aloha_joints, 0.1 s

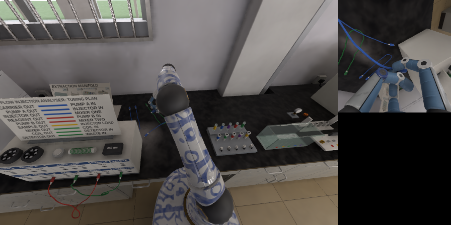R joints -32 41 -36 75 43 88 -135, 533 184 215, -25 34 -91, -53 73 42, 13, tips 0 28 102, 8 -1 128, -8 -1 129. Torso joints 544. Base. Head -5 47. Camera 19 144 748, 68 -6 -73, -9 -100 0
[-0.559, 0.721, -0.632, 1.318, 0.751, 1.537, -2.351, 0.09, 0.000, 0.028, 0.102, 0.008, -0.001, 0.128, -0.008, -0.001, 0.129, 0.544, 0.000, 0.000, 0.000, -0.086, 0.821]

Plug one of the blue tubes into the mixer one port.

[-0.550, 0.676, -0.671, 1.317, 0.805, 1.539, -2.180, 0.08, 0.000, 0.028, 0.102, -0.006, -0.001, 0.118, 0.005, -0.002, 0.121, 0.544, 0.000, 0.000, 0.000, -0.087, 0.821]
